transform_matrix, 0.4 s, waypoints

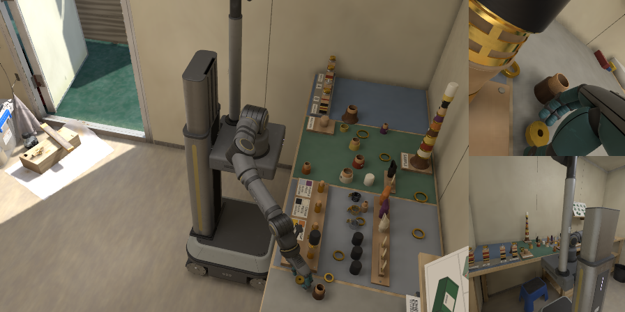R 349 -558 16, 0 0 -100, 76 -65 0, 38, tips 12 14 104, 20 65 105, 6 64 105. Base. Camera 312 -1332 1318, -17 69 -70, 97 25 1
matrix: 0.646 0.764 0.003 0.349 0.764 -0.646 0.001 -0.558 0.003 0.002 -1.000 0.016; gripper: 0.038; thumb: 0.012 0.014 0.104; index: 0.020 0.065 0.105; middle: 0.006 0.064 0.105
base: 0.000 0.000 0.000

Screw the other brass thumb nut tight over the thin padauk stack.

matrix: 0.645 0.764 0.003 0.349 0.764 -0.645 0.001 -0.558 0.003 0.002 -1.000 0.013; gripper: 0.031; thumb: 0.012 0.019 0.104; index: 0.020 0.060 0.105; middle: 0.006 0.059 0.105
